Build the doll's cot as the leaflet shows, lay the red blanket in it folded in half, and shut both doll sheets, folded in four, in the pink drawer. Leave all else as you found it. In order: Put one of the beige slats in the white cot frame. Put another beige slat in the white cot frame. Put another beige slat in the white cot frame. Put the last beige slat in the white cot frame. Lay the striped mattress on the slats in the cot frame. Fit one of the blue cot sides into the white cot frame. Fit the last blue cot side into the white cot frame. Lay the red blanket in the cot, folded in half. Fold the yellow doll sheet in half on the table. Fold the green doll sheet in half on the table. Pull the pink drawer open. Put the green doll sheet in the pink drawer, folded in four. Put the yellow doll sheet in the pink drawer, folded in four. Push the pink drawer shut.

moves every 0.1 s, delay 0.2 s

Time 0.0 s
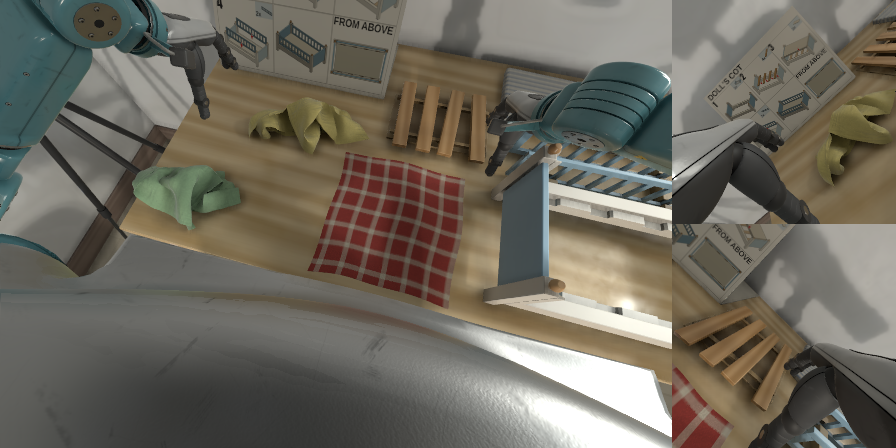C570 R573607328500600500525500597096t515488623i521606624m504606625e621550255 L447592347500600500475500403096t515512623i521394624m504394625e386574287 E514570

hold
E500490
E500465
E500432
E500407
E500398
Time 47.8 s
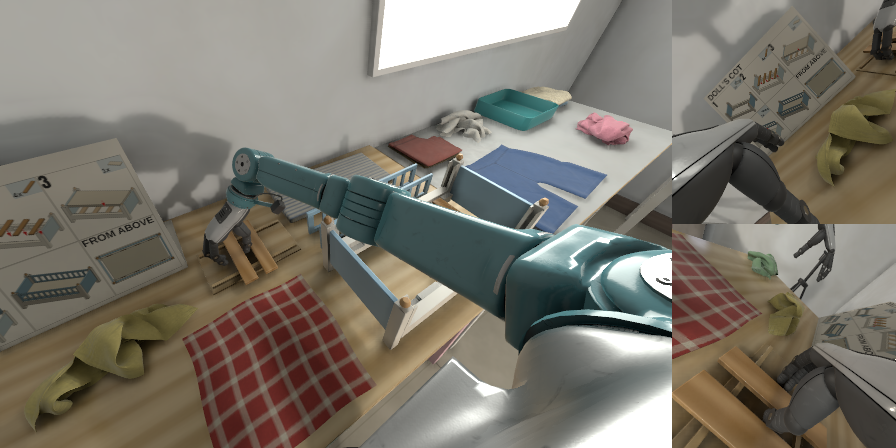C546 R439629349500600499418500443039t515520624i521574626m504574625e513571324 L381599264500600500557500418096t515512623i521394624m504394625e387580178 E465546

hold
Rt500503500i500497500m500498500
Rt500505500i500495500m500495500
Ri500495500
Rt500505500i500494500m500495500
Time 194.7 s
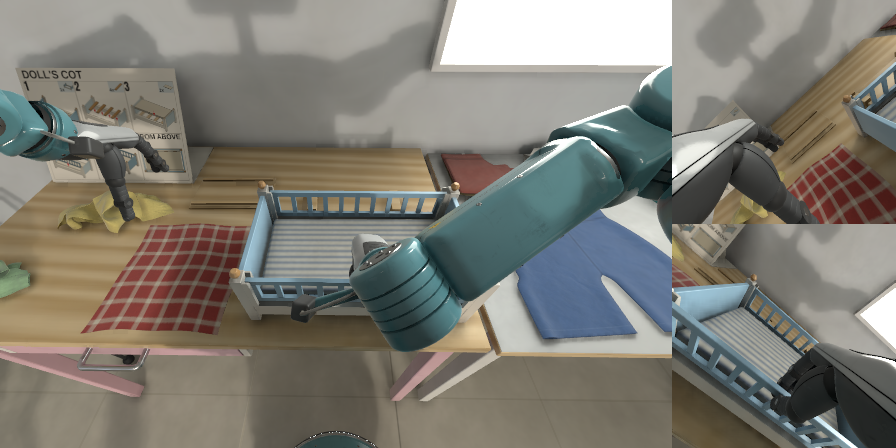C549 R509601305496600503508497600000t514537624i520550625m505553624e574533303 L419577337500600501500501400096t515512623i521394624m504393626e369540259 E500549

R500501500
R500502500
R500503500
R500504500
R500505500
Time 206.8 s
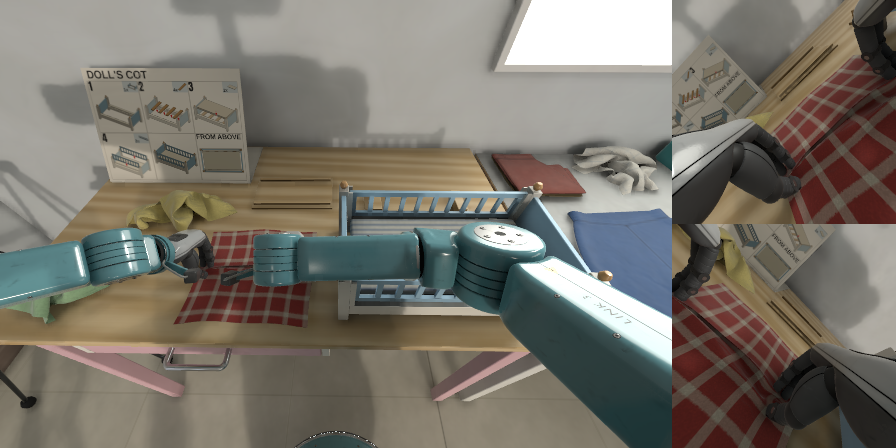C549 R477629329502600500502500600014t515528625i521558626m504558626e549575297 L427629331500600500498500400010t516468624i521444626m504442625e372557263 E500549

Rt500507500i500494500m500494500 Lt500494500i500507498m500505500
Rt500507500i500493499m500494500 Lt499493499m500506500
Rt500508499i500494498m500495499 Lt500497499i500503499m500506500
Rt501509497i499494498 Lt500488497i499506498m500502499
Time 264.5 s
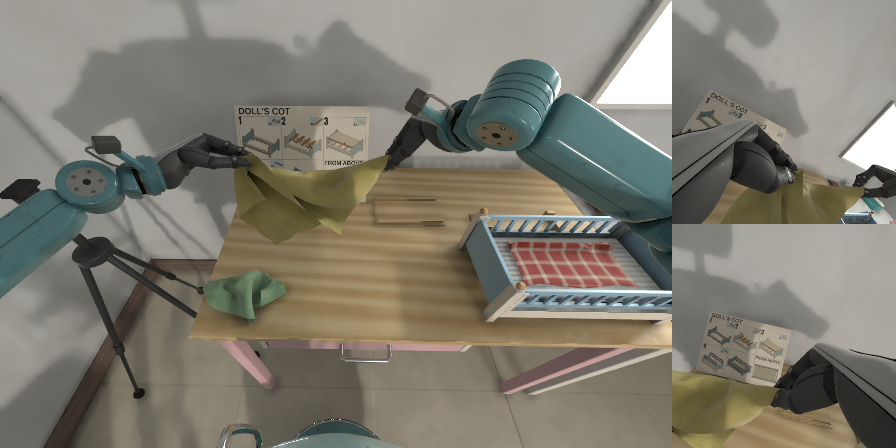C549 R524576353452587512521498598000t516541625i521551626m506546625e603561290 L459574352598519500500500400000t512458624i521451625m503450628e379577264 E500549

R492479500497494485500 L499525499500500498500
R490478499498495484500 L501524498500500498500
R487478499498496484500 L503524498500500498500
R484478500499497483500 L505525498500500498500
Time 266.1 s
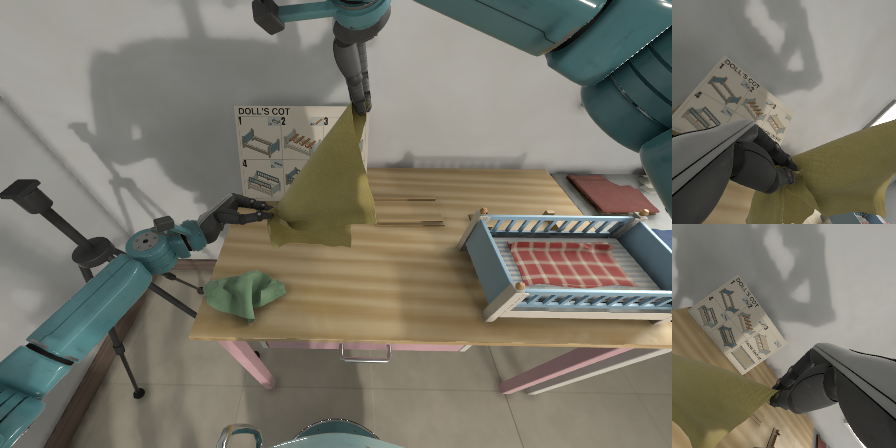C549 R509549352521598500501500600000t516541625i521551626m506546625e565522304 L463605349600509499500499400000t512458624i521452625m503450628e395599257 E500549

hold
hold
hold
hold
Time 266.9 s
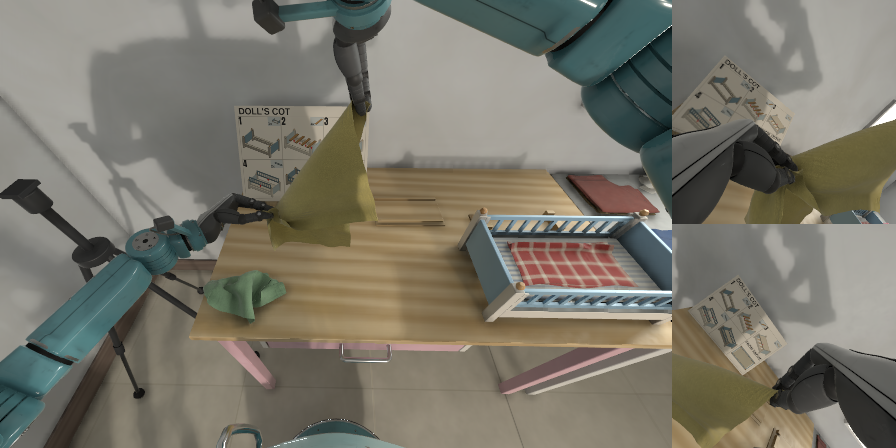C549 R509549352521598500501500600000t516541625i521551626m506546625e565522304 L463605350600509499500499400000t512458624i521452625m503450628e395599257 E500549

hold
hold
hold
hold
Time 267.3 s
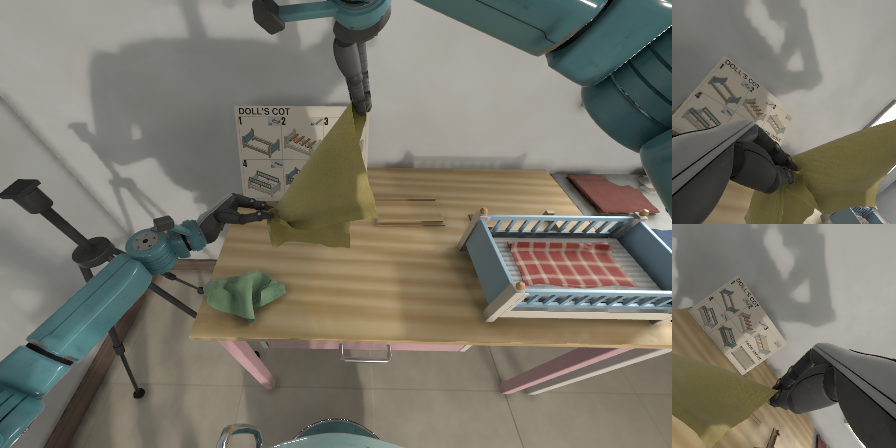C549 R509549352521598500501500600000t516541625i521551626m506546625e565522304 L463605350600509499500499400000t512458624i521452625m503450628e395599257 E500549

hold
Lt507469484i497522489m502514491
Lt505485493i499506497m501500497
Lt503511500i500486500m501484498
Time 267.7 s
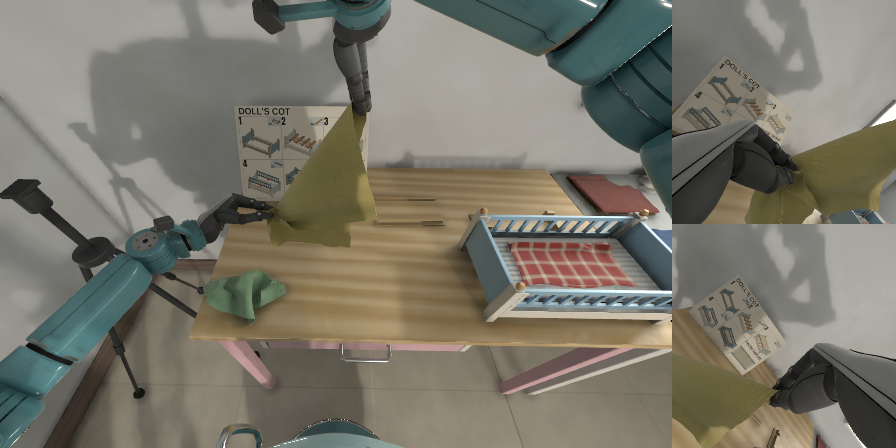C549 R509549352521598500501500600000t516541625i521551626m506546625e565522304 L463605350600509499500499400000t512458624i521452625m503450628e395599257 E500549

Lt503523501i500476501m500477497
Lt505525501i499475500m500477499
Li500481499m500488499
Lt500506500i500493499m500497500
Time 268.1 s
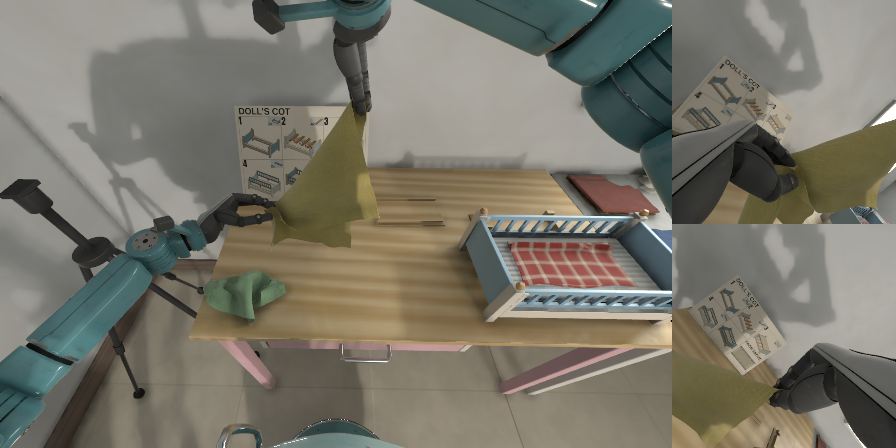C549 R509549352521598500501500600000t516541625i521551626m506546625e565522304 L463605350600509499499500400021t514471624i521437626m504433625e395599257 E500549

hold
Li500501500
Lt500499500
hold
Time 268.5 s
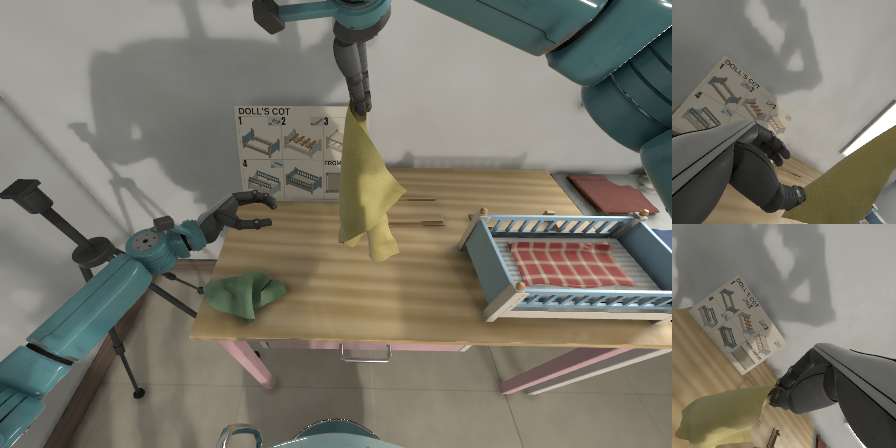C549 R509549352521598500501500600000t516541625i521551626m506546625e565522304 L463605350600509499500500400042t515482624i521425625m504425625e395599257 E500549

hold
hold
hold
hold
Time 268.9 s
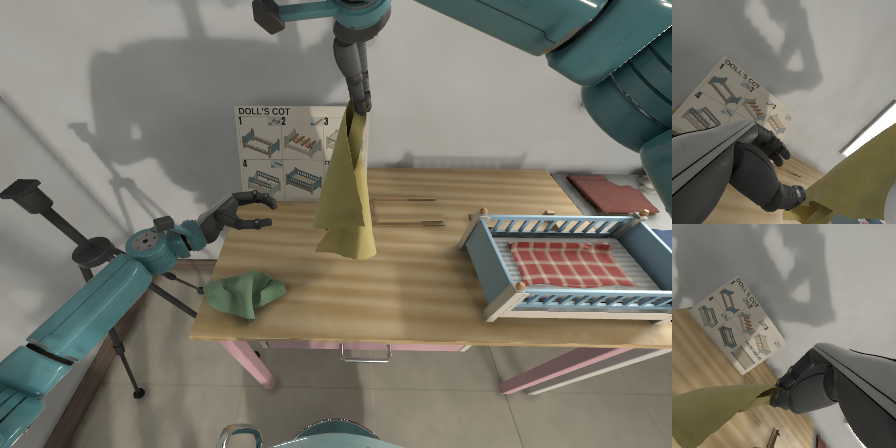C549 R509549352521598500501500600000t516541625i521551626m506546625e565522304 L463605350600509499500500400041t515481624i521426625m504426625e395599257 E500549

hold
L495505498
L490510495
L488512494
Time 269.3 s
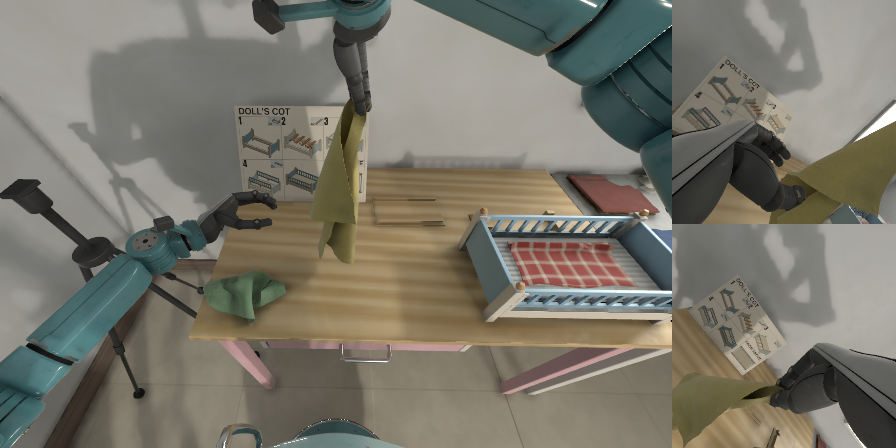C549 R509549352521598500501500600000t516541625i521551626m506546625e565522304 L463605350600509499500500400041t515481624i521426625m504426625e395599257 E500549

R500500500 L489511495
L493507497
hold
hold
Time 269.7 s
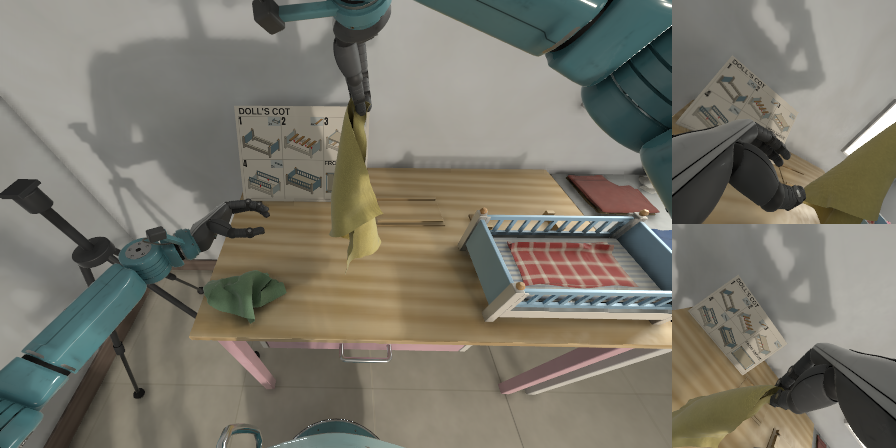C549 R509549352521598500501500600000t516541625i521551626m506546625e565522304 L459610348600509500500499400041t515481624i521426625m504426625e395600254 E500549

hold
hold
hold
hold
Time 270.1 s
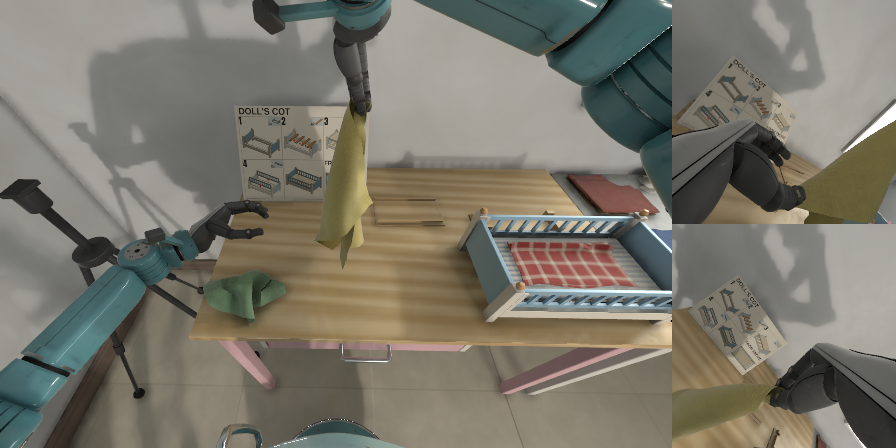C549 R509549352521598500501500600000t516541625i521551626m506546625e565522304 L458610347600508499500500400041t515481624i521426625m504426625e395600254 E500549

hold
hold
hold
hold
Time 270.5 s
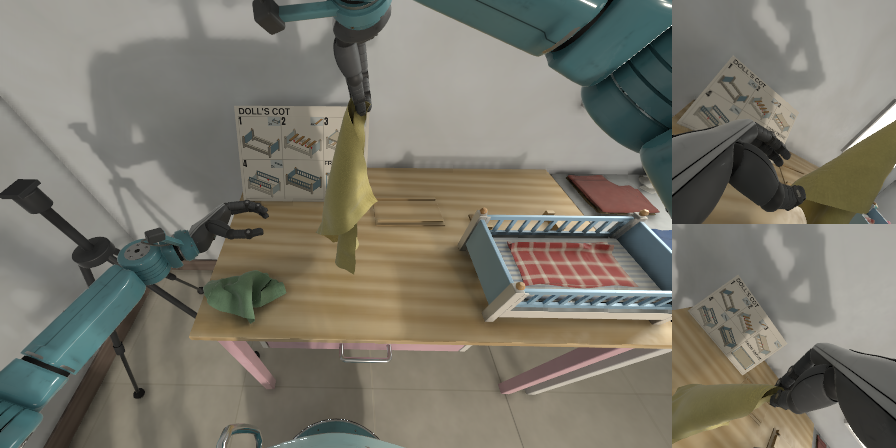C549 R509549352521598500501500600000t516541625i521551626m506546625e565522304 L458610347600509499500500400041t515481624i521426625m504426625e395600254 E500549

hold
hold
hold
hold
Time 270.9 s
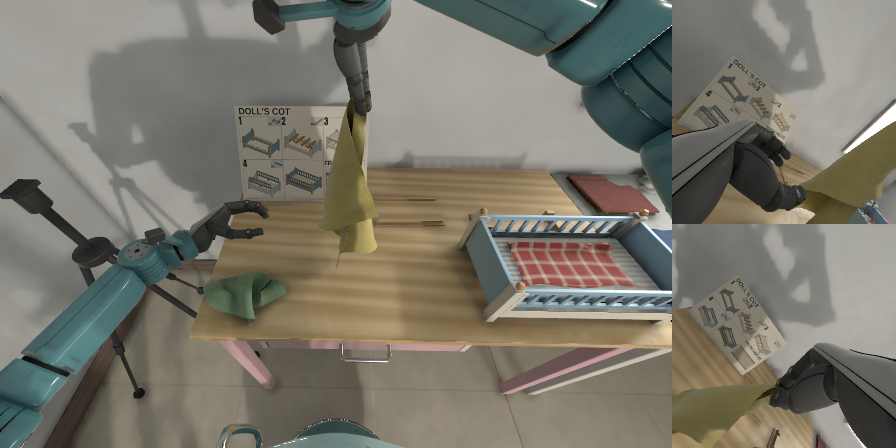C549 R509549352521598500501500600000t516541625i521551626m506546625e565522304 L458610347600509499500500400041t515481624i521426625m504426625e395600254 E500549

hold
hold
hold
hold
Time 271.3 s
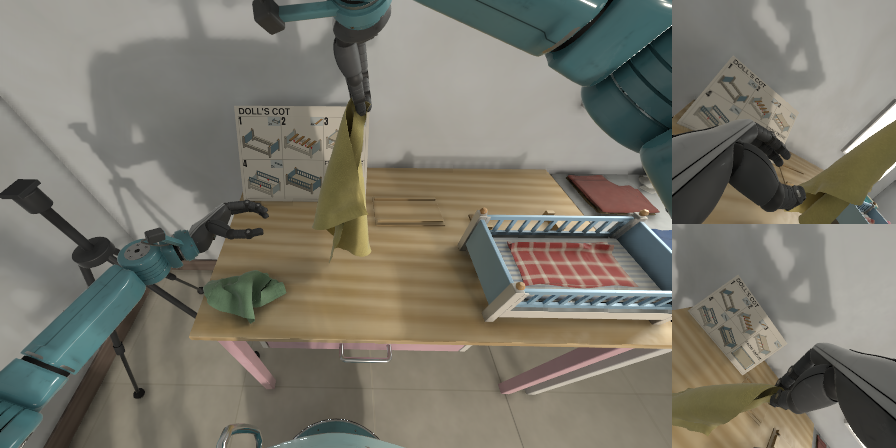C549 R509549352521598500501500600000t516541625i521551626m506546625e565522304 L458610347600509499500500400041t515481624i521426625m504426625e395600254 E500549

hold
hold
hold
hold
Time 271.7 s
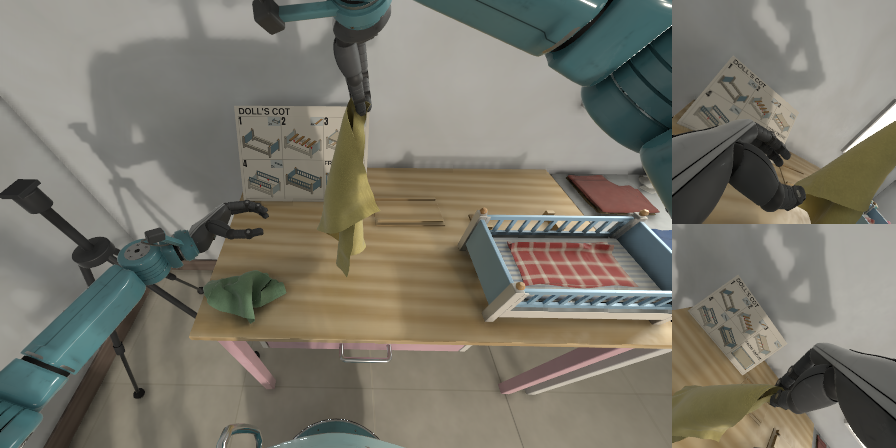C549 R509549352521598500501500600000t516541625i521551626m506546625e565522304 L458610347600509499500500400041t515481624i521426625m504426625e395600254 E500549

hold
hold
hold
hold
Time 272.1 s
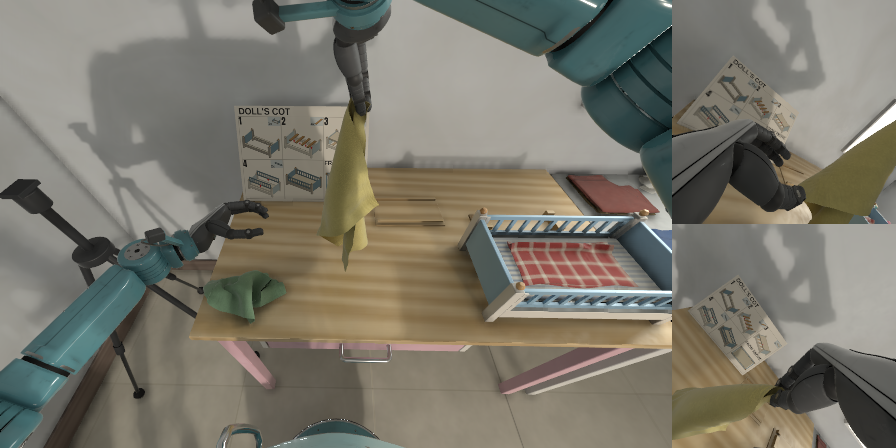C549 R509549352521598500501500600000t516541625i521551626m506546625e565522304 L458610347600509499500500400041t515481624i521426625m504426625e395600254 E500549

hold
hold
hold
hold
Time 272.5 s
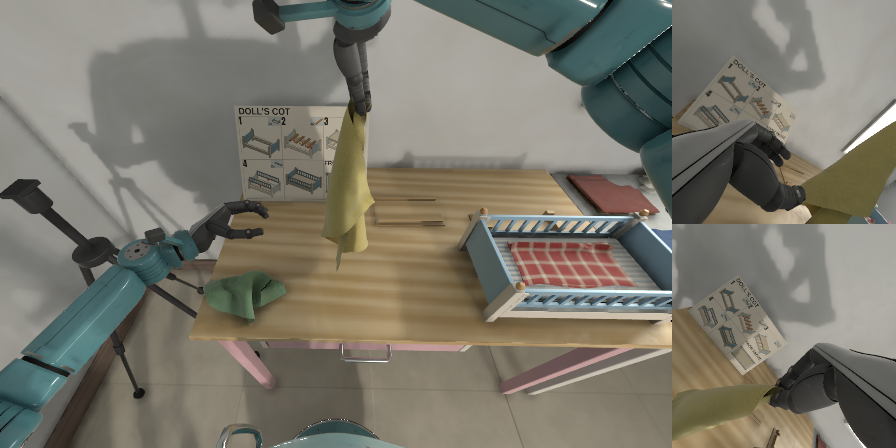C549 R509549352521598500501500600000t516541625i521551626m506546625e565522304 L458610347600509499500500400041t515481624i521426625m504426625e395600254 E500549

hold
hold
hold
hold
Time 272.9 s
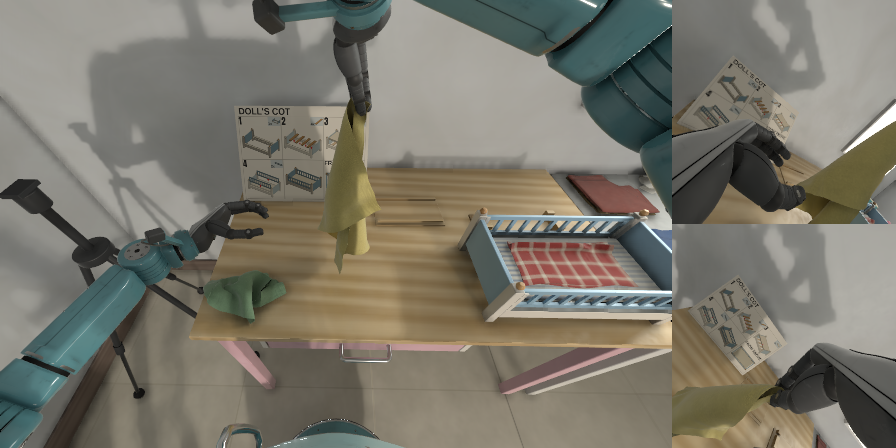C549 R509549352521598500501500600000t516541625i521551626m506546625e565522304 L458610347600509499500500400041t515481624i521426625m504426625e395600254 E500549

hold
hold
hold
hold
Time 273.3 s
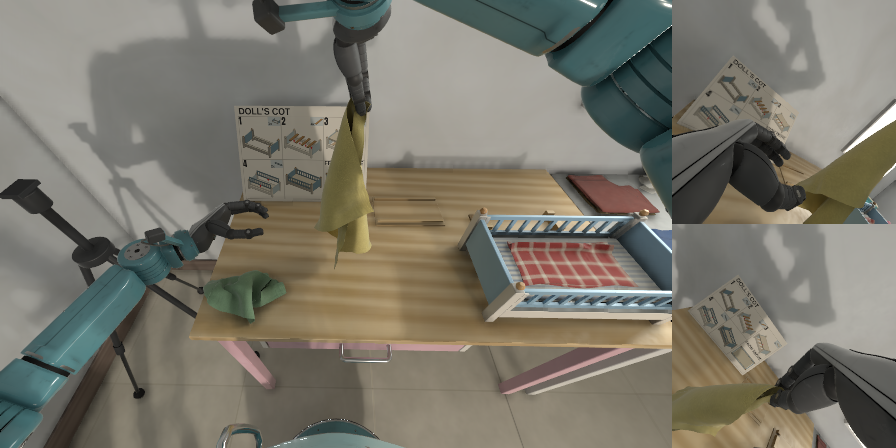C549 R509549352521598500501500600000t516541625i521551626m506546625e565522304 L458610347600509499500500400041t515481624i521426625m504426625e395600254 E500549

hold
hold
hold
R500500500500492501500e511498498
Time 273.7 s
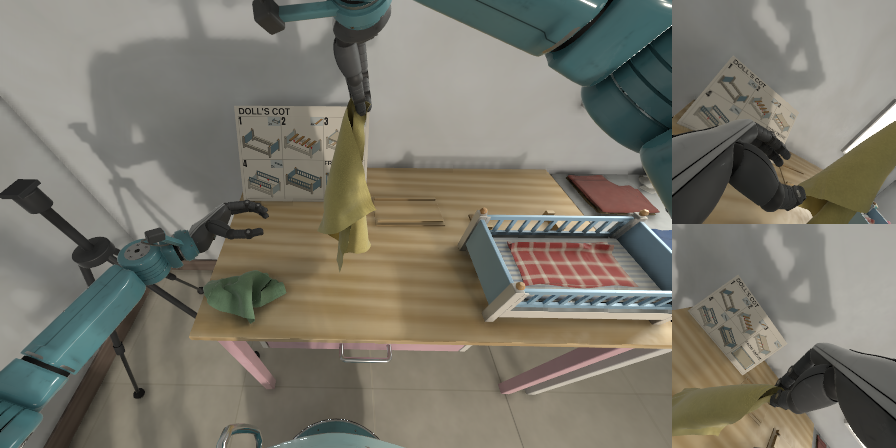C549 R509549352521598500501500600000t516541625i521551626m506546625e565522304 L458610347600509499500500400041t515481624i521426625m504426625e395600254 E500549

R500500500500485502500e517495497
R501499499500482502500
R501500499499481502500
R501501499499481502500
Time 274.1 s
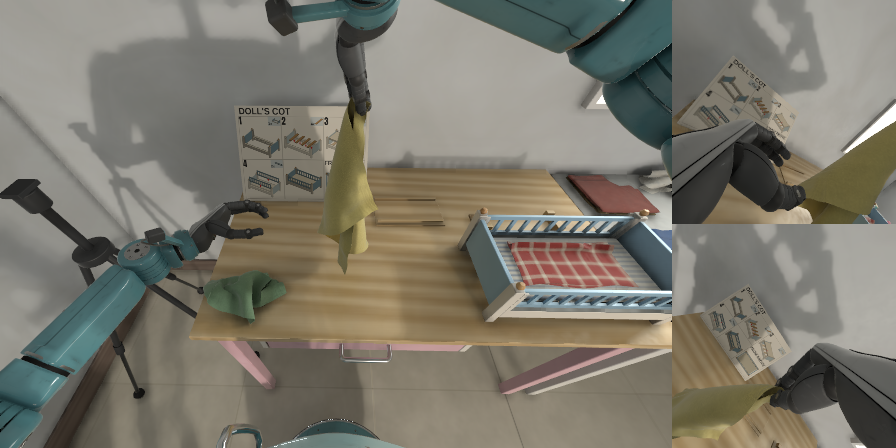C549 R509549352519598503487499599000t516541625i521551626m506546625e568521304 L458610347600509499500500400041t515481624i521426625m504426625e395600254 E500549

R500500500499481502500 L500501500
R500500500499481502500
R501499500499481502500
R501500500499482502500
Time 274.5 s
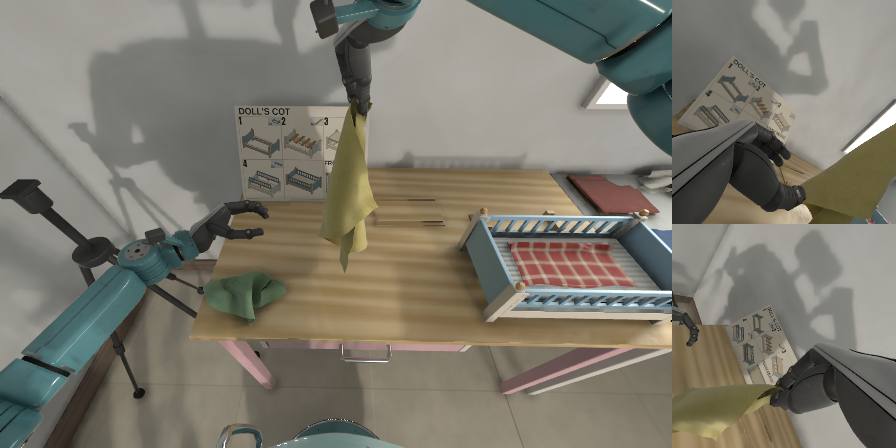C549 R509549352516598506464500593000t516541625i521551626m506546625e576524303 L458610347600509499500500400041t515481624i521426625m504426625e395600254 E500549

R501500500499482502500e512507498
R501500500498481502500
R500500500498481502500
R500500500498481502500
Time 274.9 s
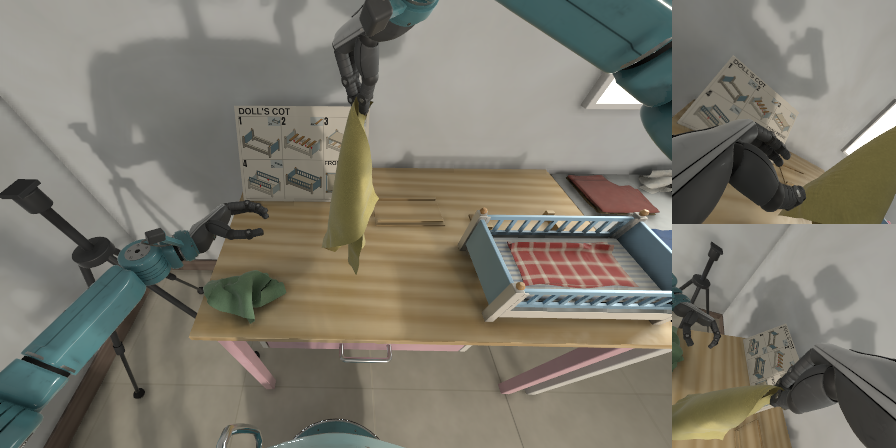C549 R509548352511599509437500578000t516542625i521551626m506546625e581527303 L458610347600508500500499400041t515481624i521426625m504426625e395600254 E500549

R501500500499482502500
R501500500498482501500
R500500500498481501500
R499500500498481501500
